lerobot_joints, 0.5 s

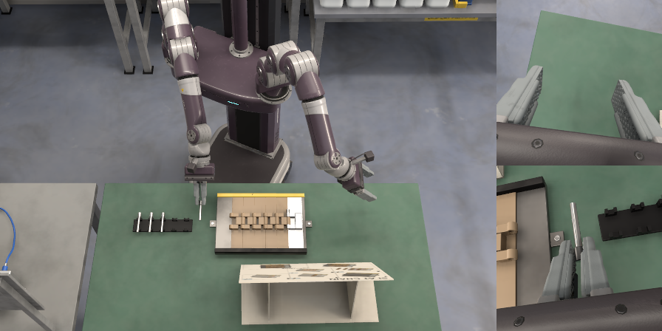R joints -38 9 86 29 -43 14 -129, 540 143 75, 65 31 -69, 42 -91 0, 11. L joints 45 28 13 90 122 -48 110, 301 633 161, -29 61 -74, 91 42 -1, 77. Torso joints 673. Base. Camera 1252 697 1775, -46 -24 -86, -43 90 -2
{"right_j1.pos": -38.2, "right_j2.pos": 9.2, "right_j3.pos": 86.2, "right_j4.pos": 28.8, "right_j5.pos": -43.0, "right_j6.pos": 13.9, "right_j7.pos": -128.7, "right_grip.pos": 12, "left_j1.pos": 45.2, "left_j2.pos": 28.2, "left_j3.pos": 13.3, "left_j4.pos": 90.1, "left_j5.pos": 122.3, "left_j6.pos": -48.5, "left_j7.pos": 109.7, "left_grip.pos": 82, "t1.pos": 673.3, "forward.pos": 0.0, "left.pos": 0.0, "turn_left.pos": 0.0}

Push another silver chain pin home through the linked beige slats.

{"right_j1.pos": -53.5, "right_j2.pos": 13.9, "right_j3.pos": 84.0, "right_j4.pos": 23.3, "right_j5.pos": -51.9, "right_j6.pos": 25.1, "right_j7.pos": -110.5, "right_grip.pos": 0, "left_j1.pos": 45.2, "left_j2.pos": 28.2, "left_j3.pos": 13.3, "left_j4.pos": 90.1, "left_j5.pos": 122.4, "left_j6.pos": -48.5, "left_j7.pos": 109.6, "left_grip.pos": 82, "t1.pos": 672.4, "forward.pos": 0.0, "left.pos": 0.0, "turn_left.pos": 0.0}
